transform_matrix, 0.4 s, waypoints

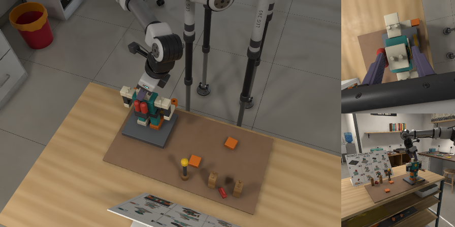R 717 -76 220, 1 -40 -92, -100 -1 0, 50. Base. Camera 1264 283 1025, -51 -26 -82, -39 92 -5
matrix: 0.007 -1.000 0.005 0.717 -0.916 -0.008 -0.401 -0.076 0.401 -0.002 -0.916 0.220; gripper: 0.050
base: 0.000 0.000 0.000

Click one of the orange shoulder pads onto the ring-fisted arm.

matrix: 0.007 -1.000 0.005 0.717 -0.916 -0.008 -0.401 -0.058 0.401 -0.002 -0.916 0.250
